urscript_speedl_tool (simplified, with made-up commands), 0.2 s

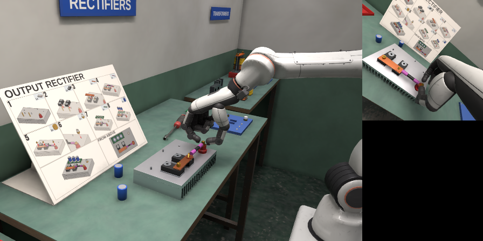R 94 403 860, 0 100 0, -91 0 41, 4, tips 25 48 155, 25 85 157, 9 61 105, -14 57 94, -30 55 84. Base. Camera 476, 2 36 93, 100 -6 0

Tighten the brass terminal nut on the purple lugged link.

speedl(in_tool([0.000, -0.003, -0.001, 0.00, 0.02, 0.15]), a=5)
rq_move(255)
set_thumb([0.000, 0.025, 0.000])
set_index([0.005, -0.023, 0.000])
set_middle([0.000, 0.000, 0.000])
set_ring([0.000, 0.000, 0.000])
set_little([0.000, 0.000, 0.000])
set_base([0.000, 0.000, 0.00])
